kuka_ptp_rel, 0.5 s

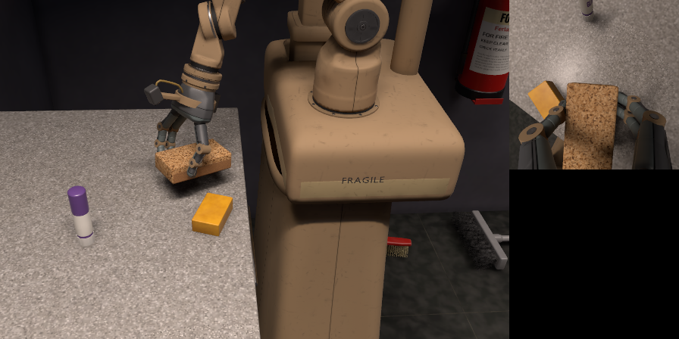R joints 86 26 139 98 18 -47, 136 -279 67, 28 -30 -91, -80 -60 -5, 57, tips 0 -39 122, 10 33 123, -10 31 123. Torso joints 505. Camera 890 -222 587, -81 7 -58, 7 100 2

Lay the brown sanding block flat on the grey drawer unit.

PTP_REL {A1 -10.40, A2 1.74, A3 -11.97, A4 -33.64, A5 5.29, A6 25.48}
GRIP(42.1)
